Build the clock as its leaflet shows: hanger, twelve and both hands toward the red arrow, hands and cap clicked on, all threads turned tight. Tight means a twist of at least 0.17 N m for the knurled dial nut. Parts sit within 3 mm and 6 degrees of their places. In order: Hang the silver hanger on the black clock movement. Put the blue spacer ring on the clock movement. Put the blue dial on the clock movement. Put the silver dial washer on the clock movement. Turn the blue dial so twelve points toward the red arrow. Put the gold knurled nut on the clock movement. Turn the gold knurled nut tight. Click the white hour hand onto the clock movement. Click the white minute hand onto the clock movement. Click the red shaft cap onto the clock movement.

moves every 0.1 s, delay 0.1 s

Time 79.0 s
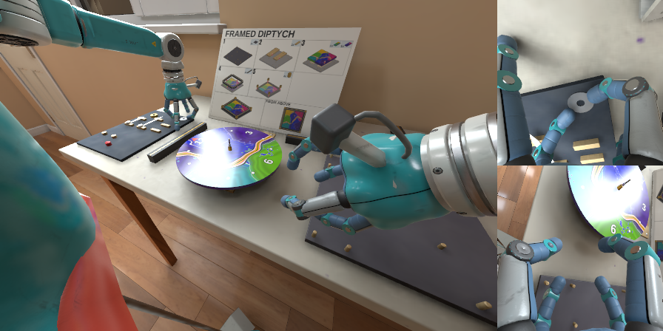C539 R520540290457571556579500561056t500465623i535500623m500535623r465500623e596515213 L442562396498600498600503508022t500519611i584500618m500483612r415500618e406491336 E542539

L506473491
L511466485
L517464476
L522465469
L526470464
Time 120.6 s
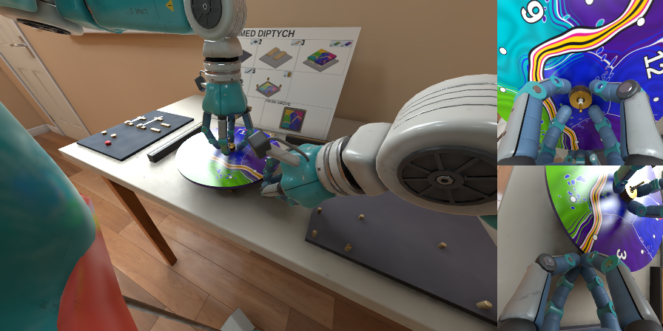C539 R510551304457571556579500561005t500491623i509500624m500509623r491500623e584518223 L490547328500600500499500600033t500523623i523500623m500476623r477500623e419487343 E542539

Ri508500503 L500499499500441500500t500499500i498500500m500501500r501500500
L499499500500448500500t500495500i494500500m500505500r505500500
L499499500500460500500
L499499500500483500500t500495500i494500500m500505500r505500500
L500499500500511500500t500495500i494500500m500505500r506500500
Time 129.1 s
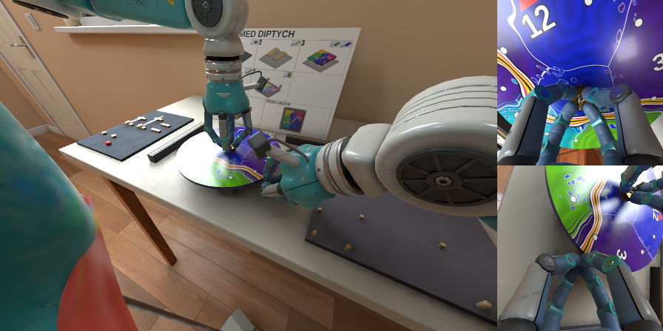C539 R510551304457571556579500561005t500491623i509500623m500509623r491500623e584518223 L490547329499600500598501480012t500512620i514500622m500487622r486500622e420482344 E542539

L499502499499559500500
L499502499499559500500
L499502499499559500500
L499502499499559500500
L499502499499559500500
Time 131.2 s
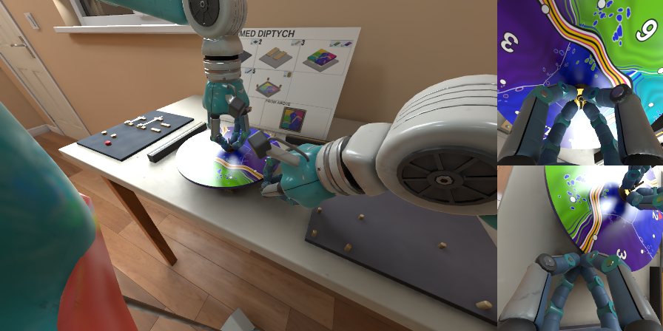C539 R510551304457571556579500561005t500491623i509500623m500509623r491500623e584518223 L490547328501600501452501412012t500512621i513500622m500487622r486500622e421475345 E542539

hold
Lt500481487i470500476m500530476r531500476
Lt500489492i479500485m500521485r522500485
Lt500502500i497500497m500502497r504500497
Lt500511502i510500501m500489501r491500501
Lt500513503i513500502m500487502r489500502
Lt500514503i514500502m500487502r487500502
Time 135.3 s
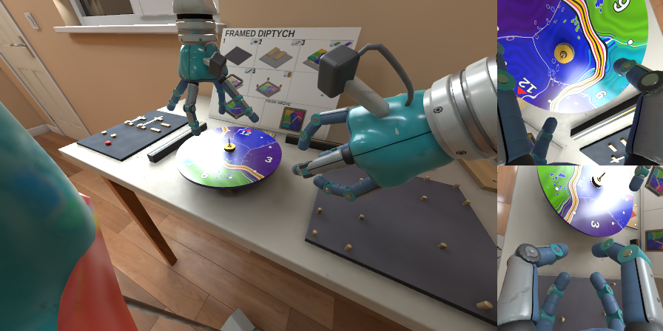C539 R525532296461572558586505551039t500474623i527500623m500526623r474500623e596510218 L478535336501600501471501404091t500554623i596500609m500450623r403500608e408464340 E542539

R533472494494516503500 L465496521500478500500t500492500m500512492
R535475493494517504500e513492490 L464497521500478500500t500492499m500513489
R537479493495518504500 L464498521500478500500t500492497m500511492
R538482493495519504500 L464498520500478500500t500492495m500511495
R540483493495520504500 L465499521500478500500t500490492m500510498
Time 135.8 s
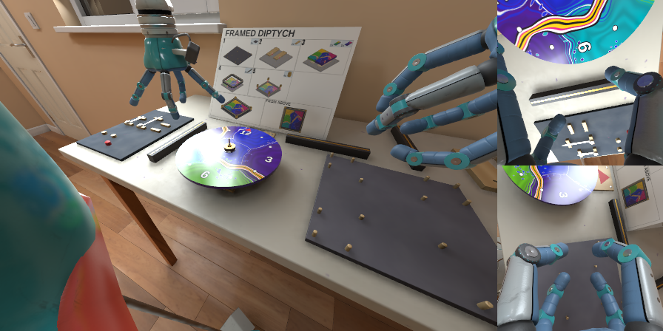C539 R544518293474576560596515523040t500473623i527500623m500527623r473500623e604504213 L459533348501600501512501401060t500543622i596500609m500469613r403500608e394453330 E542539

R540485493496520504500 L465500521500478500500t500488490m500506499
R541488493497521504500 L465501520500477500500t500489493m500505500
R541490493497522504500 L464502520500477501500t500492496m500505500
R541491493498522505500 L465502521500478501500t500494499
R541492493498522505500e506500485 L465503521500478500500t500495500
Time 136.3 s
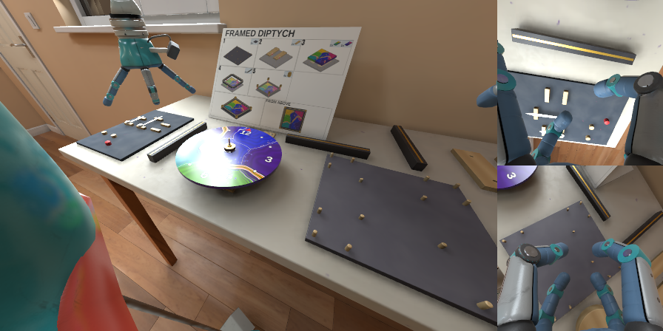C539 R567511289492579561596524483040t500473623i527500623m500527623r473500623e611500205 L440534359501600500553500415035t500527612i596500609m500479611r403500608e388446322 E542539

R542494492499522504500 L465505520500478500500t500495500
R542495492500522504500 L465506520500478500500t500497499m500502499
R542497493501522504500 L465507520500478500500t500493496i499500501m500509495r503500503
R542499493501522504500 L466508520500479500500t500499500i500500499m500501500r500500501
R542499492502522504500 L467511519500480501500t500495498i499500501m500508496r503500502
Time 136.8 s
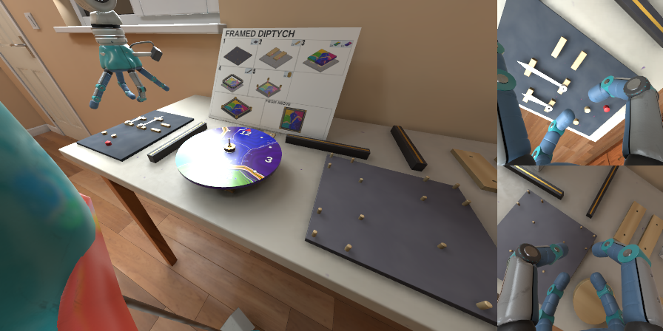C539 R590509285509580560577532445040t500473623i527500623m500527623r473500623e614500196 L421537371501600500583499445023t500520610i596500609m500483610r404500608e387445320 E542539

R541501492503521504500 L468514519501482501500t500500502i501500499m500496503r499500499
R542503492504521504500 L469518518501484500500m500496502
R540504493504519504500e499507487 L473520516500486500500r498500498
R538507493503517503500e498509489 L480521511500490500500r497500497
R533508494503514502500e499506490 L487518508500495500500
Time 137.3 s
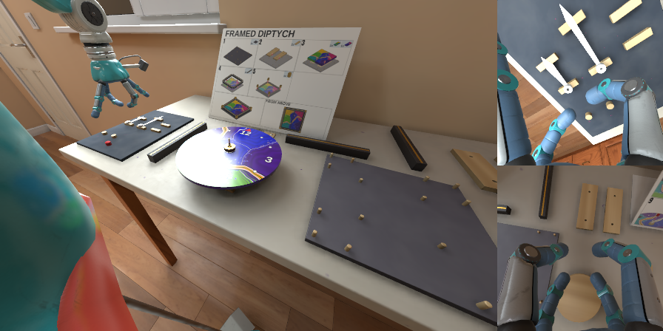C539 R614511280526578557547541422040t500473623i527500623m500527623r473500623e615501188 L404547382500600500597500475021t500518611i595500610m500483611r406500610e388452324 E542539

R524506495502509501500 L493512503500498500500
R514504497501505500500 L497505501
R506501499501502500500 L499501500
hold
hold
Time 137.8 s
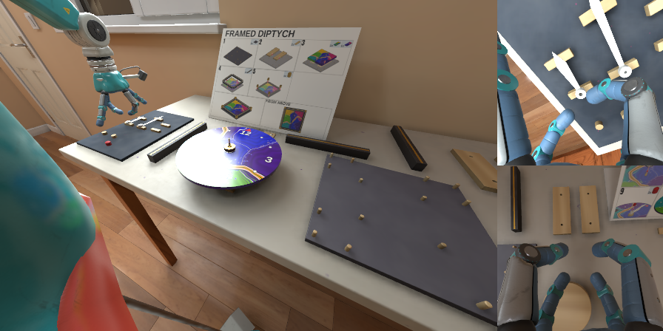C539 R626514279533577555534545417040t500473623i527500623m500527623r473500623e615503184 L400553384500600500598499480023t500518611i595500610m500482611r406500611e389457327 E542539

R499499499
hold
R499499499
hold
R499499499
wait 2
L499503498500499500500
L498507498
L498510498
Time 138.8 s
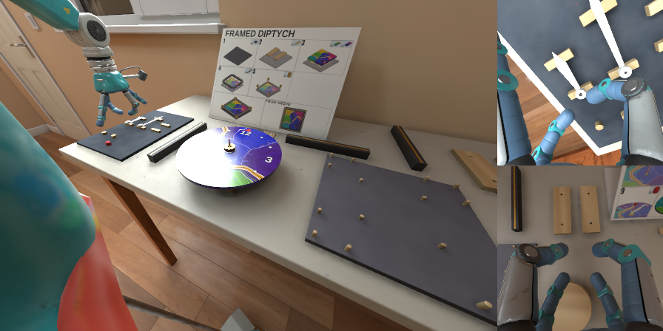C539 R625514278533577555534545417040t500473623i527500623m500527623r473500623e615503184 L400553384500600500598500481023t500518611i595500610m500482611r406500611e389457327 E542539

L498512498
L499510498
L500507499
hold
hold
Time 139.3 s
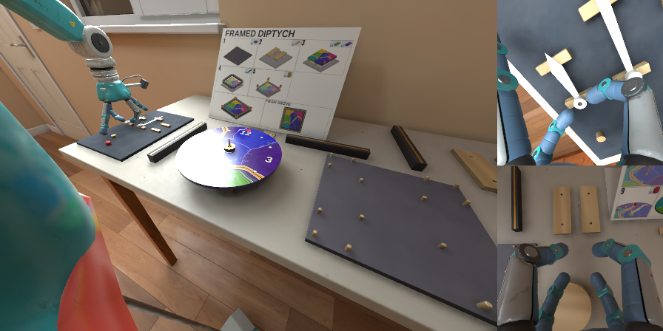C539 R625514278533577555534545417040t500473623i527500623m500527623r473500623e615503184 L400559383500600500598500481023t500518611i595500610m500482611r406500611e389460328 E542539

Lt500495500m500504500r497500497
Lm500505500
Lt500495500m500505500
Lt500495500m500505500
Lt500495500m500505500
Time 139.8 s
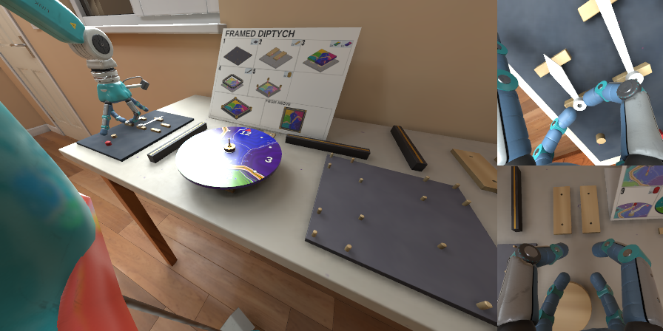C539 R625514278533577555534545417040t500473623i527500623m500527623r473500623e615503184 L400559383500600500598500481014t500513611i595500610m500486611r407500611e390460328 E542539

Lt500495500m500505500
Lt500499499m500502498
Lt500497497i499500500m500506495r499500499
Li498500501r501500500
Lt500496497i498500502m500507496r501500501
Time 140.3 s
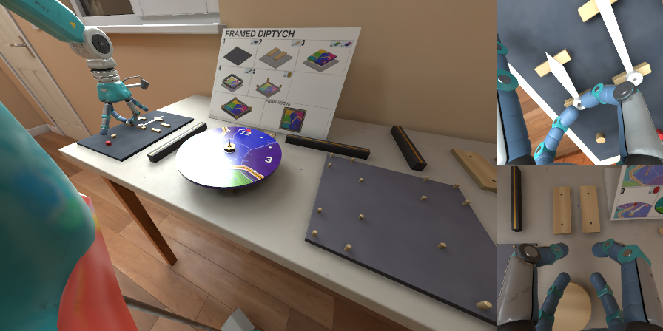C539 R625514278533577555534545417040t500473623i527500623m500527623r473500623e615503184 L400559383500600500598500481008t500510611i595500610m500489611r407500611e389460328 E542539

Lt500495497i499500501r501500501
Li499500501m500508496r501500500
Lt500494496i498500501m500509495r502500501
Li497500502m500510494r502500502
Lt500493495i497500502r506500504
Li494500504m500511493
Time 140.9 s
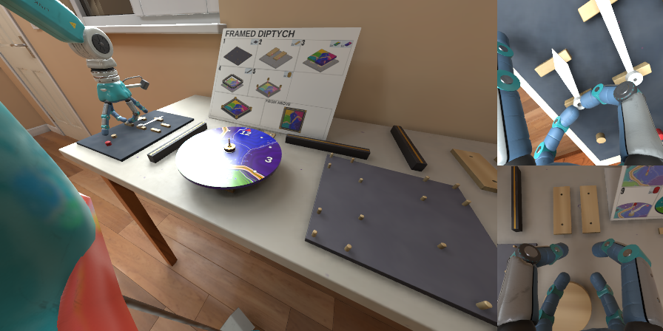C539 R625514278533577555534545417040t500473623i527500623m500527623r473500623e615503184 L400559383500600500598500481008t500510611i589500615m500489611r411500614e389460328 E542539

L499498499
L500495499t500492495i494500504r505500503
L501489499r505500503
L503483498
L510476494
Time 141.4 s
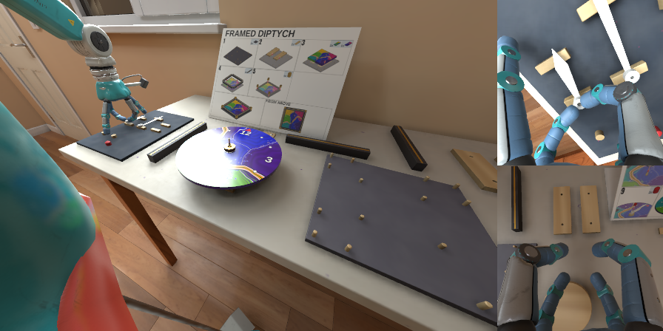C539 R625514278533577555534545417040t500473623i527500623m500527623r473500623e615503184 L400557383500600500598500481008t500510612i582500619m500489612r418500619e389459327 E542539

L519470489m500512491r502500501
L527469483
L534471479
L538475476
L541480475
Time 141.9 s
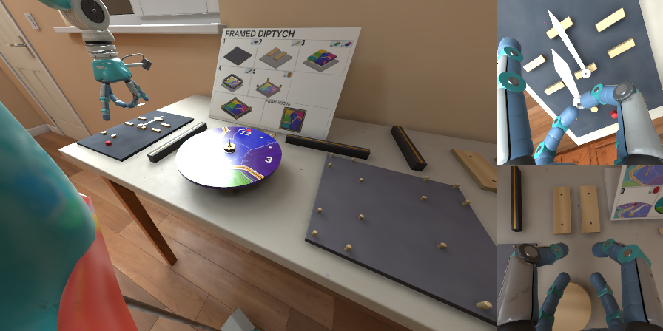C539 R625514278533577555534545417040t500473623i527500623m500527623r473500623e615503184 L412543376500600500598500481008t500510612i581500620m500489612r421500621e387448322 E542539

L543485474r502500501
L544487474500500500500
L544490474
L545492473
L545494473
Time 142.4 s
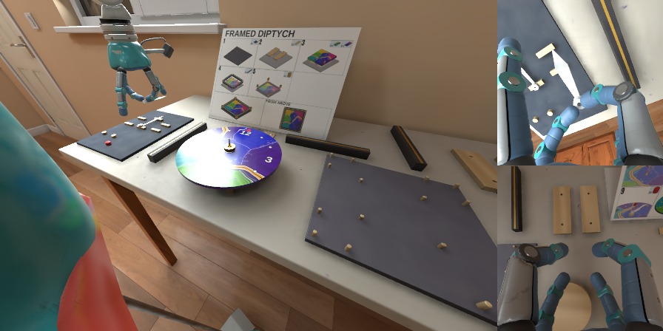C539 R625514278533577555534545417040t500473623i527500623m500527623r473500623e615503184 L435535361500600500598500481008t500510612i581500620m500489612r423500621e387445321 E542539

L544495473
L544497473e517515520
L545498472e521518523
L546499473500501500500e525522525
L544502472
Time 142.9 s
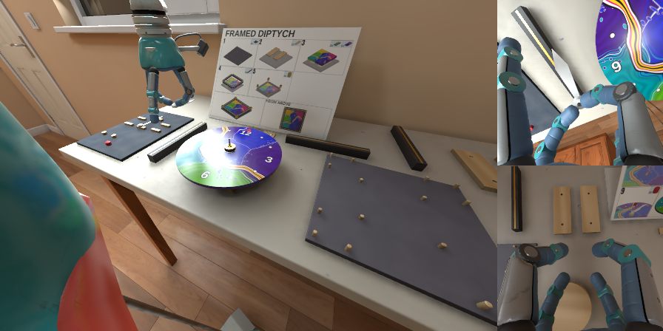C539 R625514278533577555534545417040t500473623i527500623m500527623r473500623e615503184 L460533346500600500598500481008t500510612i581500620m500489612r423500622e395453330 E542539

L544503473
L544505474
L539508476
L531510480
L520508487
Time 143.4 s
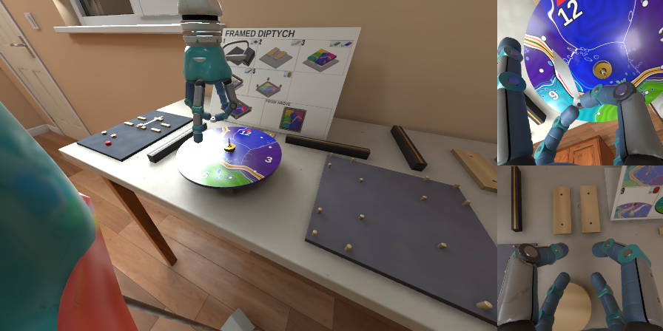C539 R625514278533577555534545417040t500473623i527500623m500527623r473500623e615503184 L484536332500600500598500480008t500510612i581500620m500489612r423500622e414468343 E542539

L510505493
L503502497
hold
hold
L499500500500496500500
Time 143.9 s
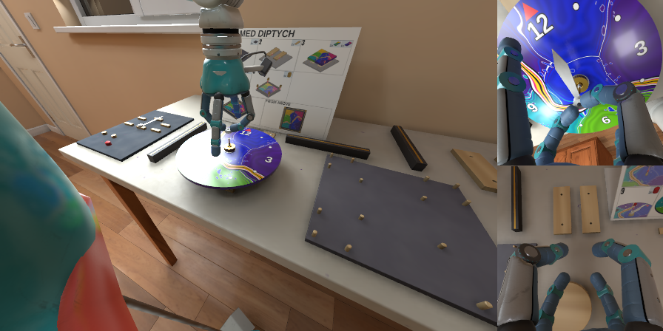C539 R625514278533577555534545417040t500473623i527500623m500527623r473500623e615503184 L490539328500600500598500480008t500510612i581500620m500489612r423500622e421472345 E542539

L499502500500493500500
L499504500500493500500
L500505500500494500500
L500504500
L500502500500499500500
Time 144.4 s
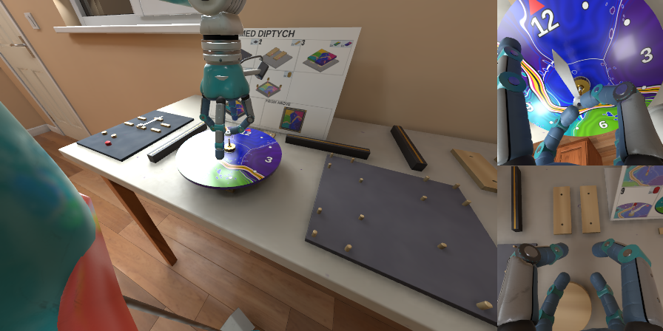C539 R625514278533577555534545417040t500473623i527500623m500527623r473500623e615503184 L490541329500600500599500490008t500510612i581500620m500489612r423500622e421474345 E542539

L499500499
hold
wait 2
L500499499
L501500499
L501501499
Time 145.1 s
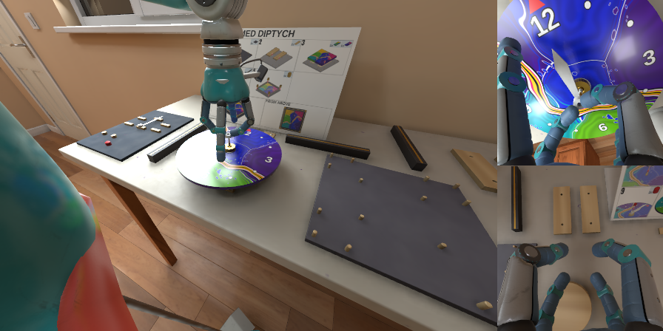C539 R625514278533577555534545417040t500473623i527500623m500527623r473500623e615503184 L490542328500600500600500491008t500510612i581500620m500489612r423500622e421474345 E542539

L500502500
L499504500
L499504499
L499504499
L499504499
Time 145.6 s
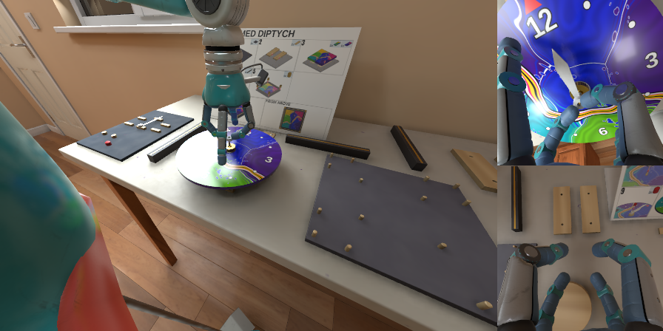C539 R625514278533577555534545417040t500473623i527500623m500527623r473500623e615503184 L490544328500600500600500491008t500510612i581500620m500489612r423500622e421476345 E542539

L499504500
L500504500
L500504500
L500504500
L500502500
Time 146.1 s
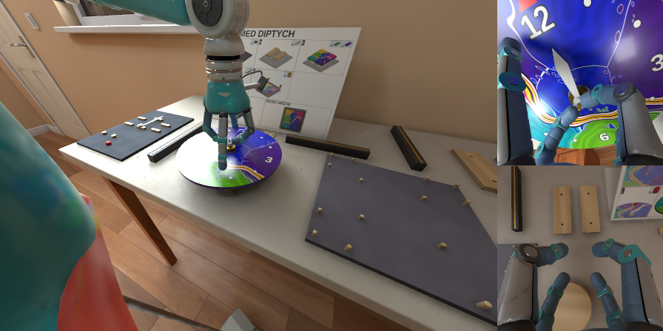C539 R625514278533577555534545417040t500473623i527500623m500527623r473500623e615503184 L490547328500600500600500491008t500510612i581500620m500489611r423500622e422477345 E542539

L500499500
hold
hold
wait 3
L500499500500501500500t500491492m500514490
L500499500500502500500t500486488i501500499m500521483r499500499
